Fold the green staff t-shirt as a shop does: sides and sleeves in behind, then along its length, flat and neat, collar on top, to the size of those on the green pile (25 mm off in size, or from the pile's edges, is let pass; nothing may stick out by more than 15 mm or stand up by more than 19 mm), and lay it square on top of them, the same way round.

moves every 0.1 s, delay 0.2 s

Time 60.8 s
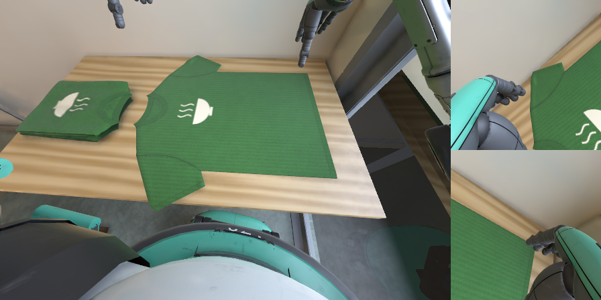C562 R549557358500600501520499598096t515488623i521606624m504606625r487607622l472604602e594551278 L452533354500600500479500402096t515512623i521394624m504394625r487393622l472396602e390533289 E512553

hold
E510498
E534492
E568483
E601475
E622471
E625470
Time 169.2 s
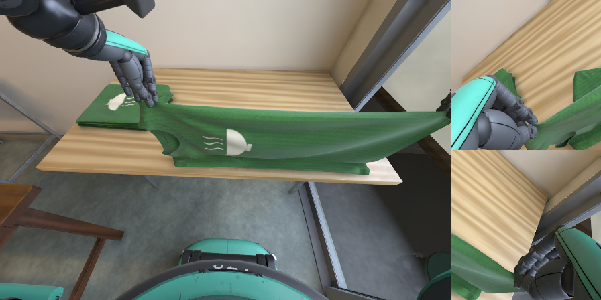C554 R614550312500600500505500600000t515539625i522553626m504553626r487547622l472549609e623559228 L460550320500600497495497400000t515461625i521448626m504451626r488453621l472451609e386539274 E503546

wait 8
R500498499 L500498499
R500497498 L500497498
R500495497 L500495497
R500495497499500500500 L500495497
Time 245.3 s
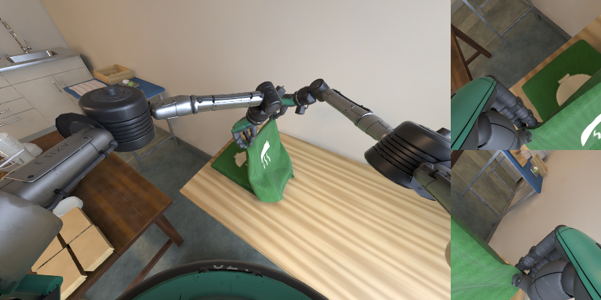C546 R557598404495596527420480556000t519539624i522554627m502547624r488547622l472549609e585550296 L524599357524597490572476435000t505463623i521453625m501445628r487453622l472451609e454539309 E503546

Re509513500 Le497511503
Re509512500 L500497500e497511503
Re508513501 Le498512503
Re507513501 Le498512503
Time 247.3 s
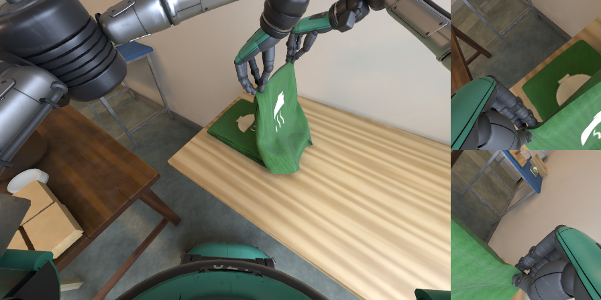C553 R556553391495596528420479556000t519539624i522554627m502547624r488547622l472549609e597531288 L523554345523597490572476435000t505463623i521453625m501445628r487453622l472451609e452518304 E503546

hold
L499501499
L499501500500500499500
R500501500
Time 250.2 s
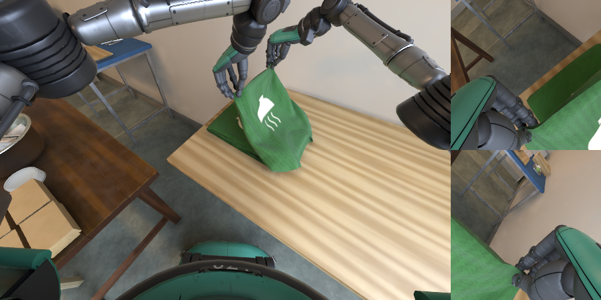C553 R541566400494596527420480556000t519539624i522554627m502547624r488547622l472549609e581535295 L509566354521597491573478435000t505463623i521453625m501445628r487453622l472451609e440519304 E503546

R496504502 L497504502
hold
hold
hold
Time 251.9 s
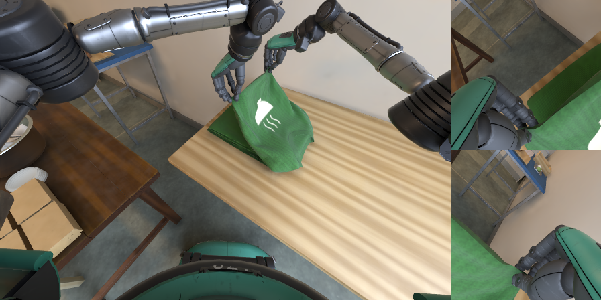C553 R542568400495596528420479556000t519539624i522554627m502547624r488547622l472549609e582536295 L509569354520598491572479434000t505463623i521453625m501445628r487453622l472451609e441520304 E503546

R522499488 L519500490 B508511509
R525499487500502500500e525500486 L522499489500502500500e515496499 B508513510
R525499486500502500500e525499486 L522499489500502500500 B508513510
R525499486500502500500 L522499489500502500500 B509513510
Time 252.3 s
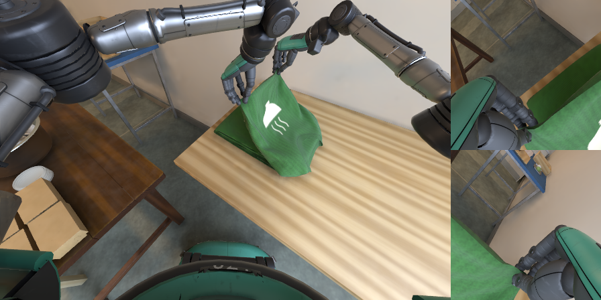C553 R551568396495596528422479558000t519539624i522554627m502547624r488547622l472549609e592537290 L517569351520598490571479433000t505463623i521453625m501445628r487453622l472451609e447520304 E503546

R525499486500502501500 L522499488500502500500 B509513510
R524500487 L522500489500502500500 B509513510
R522500487499502500500 L520500490500502500500 B508512510
R519499488 L517499490500502500500 B508510509
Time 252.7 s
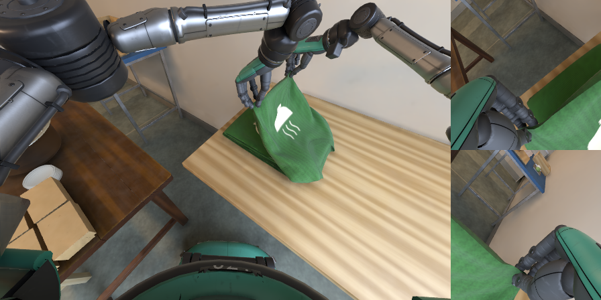C553 R562568390495596528423479561000t519539624i522554627m502547624r488547622l472549609e601538283 L526569346519598490569479431000t505463623i521453625m501445628r487453622l472451609e454519303 E503546

R517499490500501500500 L514499491 B506509507
R514499492500501500500 L512499493500501499500 B505507505
R510500494 L509500495 B503505504
R505499496 L504499497 B502503503
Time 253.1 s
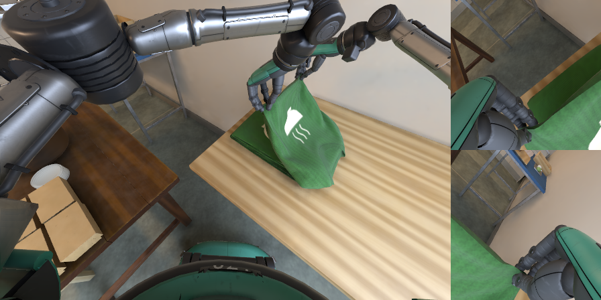C553 R569568386496596528425479562000t519539624i522554627m502547624r488547622l472549609e607539279 L533569343519597489567479429000t505463623i521453625m501445628r487453622l472451609e459520303 E503546

hold
L501499499
hold
hold
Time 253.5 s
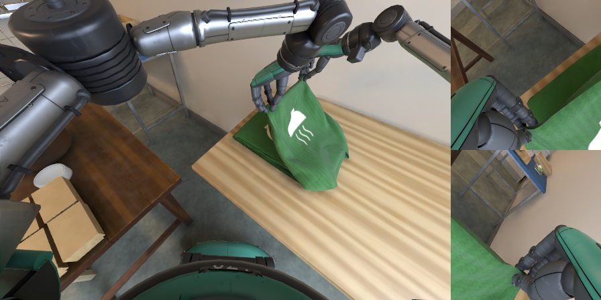C553 R570568385497596527425480563000t519539624i522554627m502547624r488547622l472549609e607539278 L534569342520597489567478429000t505463623i521453625m501445628r487453622l472451609e460520303 E503546

hold
hold
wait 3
R497501502 L497501502
R494504504 L494503504
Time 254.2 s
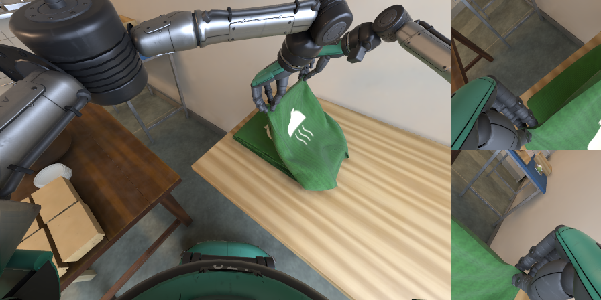C553 R570568385497596527425479563000t519539624i522554627m502547624r488547622l472549609e607539278 L534569342520597489567478429000t505463623i521453625m501445628r487453622l472451609e460520303 E503546

R492506506 L492506505501500501500
R491507506500499500500 L491507506
R491507507 L491508507501499501500
R490508507499499500500 L490508507501499501500
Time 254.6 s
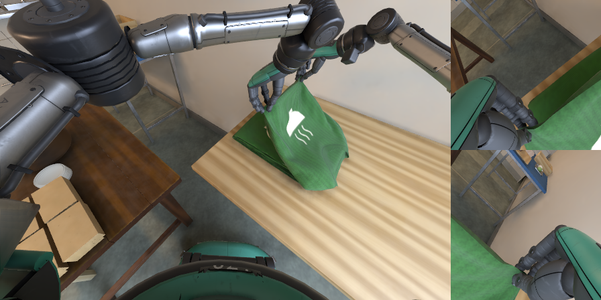C553 R567571387496596527424480562000t519539624i522554627m502547624r488547622l472549609e605539280 L531571344519598490567480429000t505463623i521453625m501445628r487453622l472451609e458521303 E503546

R490510508 L489509507501499502500
R489511508 L488510508501500502500
R489512508 L489512508501500502500
R488512508500499499500 L489513508501500502500
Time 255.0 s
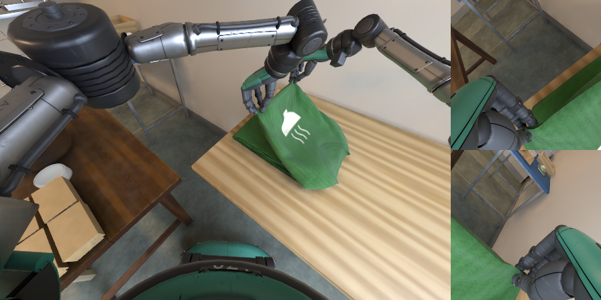C553 R563575391496596526424480562000t519539624i522554627m502547624r488547622l472549609e601541284 L527575347517598491568482429000t505463623i521453625m501445628r487453622l472451609e455522304 E503546

R489513507499499499500 L489514507501500502500
R489514507 L489514507501500502500
R489516507 L489515506501500502500
R489516507500500500500 L490516506501500502500
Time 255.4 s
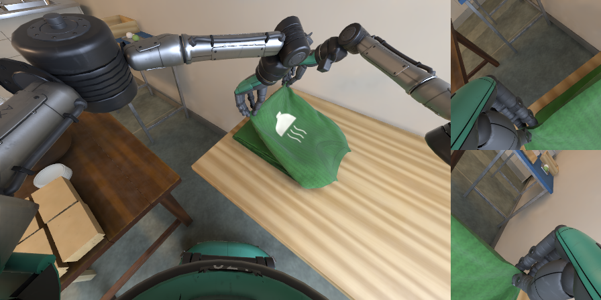C553 R559580394497597525423482561000t519539624i522554627m502547624r488547622l472549609e595543287 L522581351514599493569485429000t505463623i521453625m501445628r487453622l472451609e453525304 E503546

R491517506499500500500 L490517506500500503500
R491517505 L491517506e498503500
R491517505 L492517505501500502500
R492516505499500500500 L492516505501500502500
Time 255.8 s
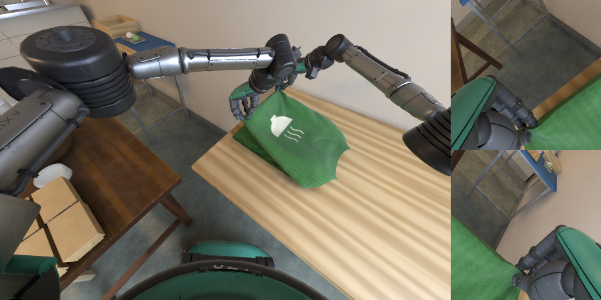C553 R555587396497597524423482562000t519539624i522554627m502547624r488547622l472549609e590545290 L518588353511599493569487429000t505463623i521453625m501445628r487453622l472451609e452527305 E503546

R493516504 L493516504501500503500
R494516504 L494516504
R495516503 L495516503501500502500
R496514503500499500500 L496515503
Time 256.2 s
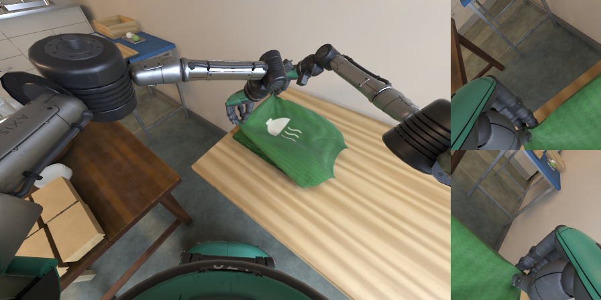C553 R552594398496597523423483562000t519539624i522554627m502547624r488547622l472549609e584547292 L515595355508600494570490429000t505463623i521453625m501445628r487453622l472451609e452530305 E503546

R496513502 L496513502500501501500
R496512502499500501500 L496512502501500502500
R497511501 L497511502
R498509501 L499509501
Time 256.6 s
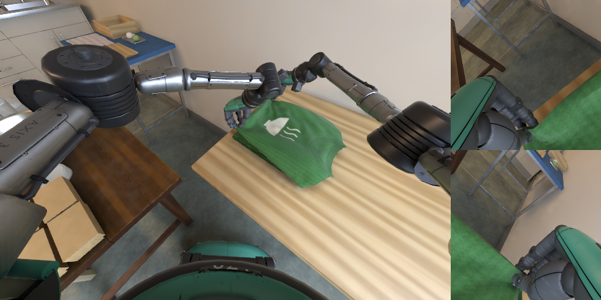C553 R550600400496597522423483562000t519539624i522554627m502547624r488547622l472549609e579549294 L514601356506600495569492428000t505463623i521453625m501445628r487453622l472451609e452533305 E503546

R499506501 L499505500
hold
hold
hold
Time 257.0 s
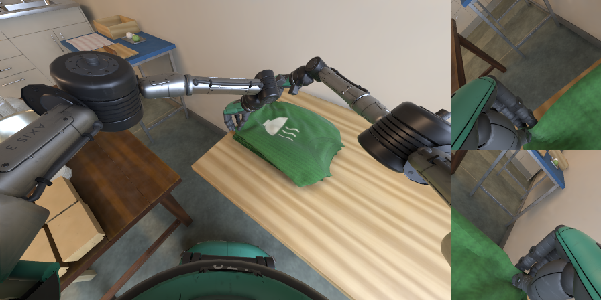C553 R550602400495598522423483562000t519540624i522554627m502547624r488547622l472549609e577550295 L513603357505600495570493429000t505463623i521452625m501445628r487453622l472451609e453534305 E503546

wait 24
Rt502540477 Lt515458478i497521489
Rt500528485i497480491m502497497r499505500l499505501 Lt513470486i498511494m503510493r500494500l499495501
Rt497504497i498499498m501513502r499515501l498513501 Lt510494498i500492500m503495498r500487500l499486501
Rt496486500i499513499m501516501r499524502l500519500 Lt510512501i501479501m502487498r500479500l500480500
Rt496482501i499516499m501519501r500517500l500515500 Lt511516501i502481501m502486498r500483500
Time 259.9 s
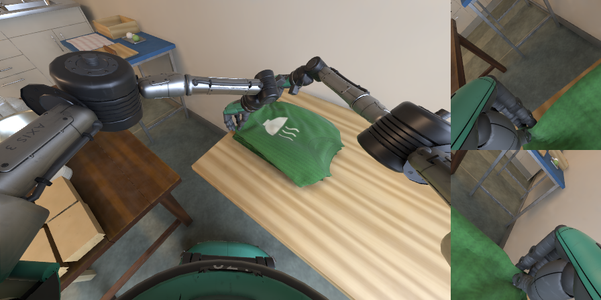C553 R550602400495598522423483562000t519541623i522557627m503550624r487552622l471554610e577550294 L513603357505600495570493429000t505462623i518450625m502443627r487448622l471446610e453534305 E503546

Rt497480501i500514498m501517500r501510499l501508499 Lt508518501i502482499m501489499r500489500l501492499
Rt498485500i500506499m501509500l501506499 Lt502508501i501493500m501496500r500495500l501495499
Rt499489500i500500499m500502500 Lt500501500i500499500
Rt499492500i500498500 Lt498498500
